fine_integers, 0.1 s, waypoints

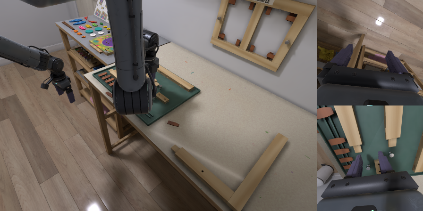R 270 -143 870, 0 -1 -100, 98 -20 0, 45. L 61 269 694, 0 0 -100, 0 100 0, 94. Base. Camera -285 -567 1395, 61 38 -69, 58 -81 6
26984,-14272,87007,24276,19859,-29,4503,6074,26917,69406,-2,31415,1,9400,0,0,0

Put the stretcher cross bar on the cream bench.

25692,-9301,87008,24280,19911,36,4503,6116,26909,69362,-2,31415,0,9400,-9,-34,-4
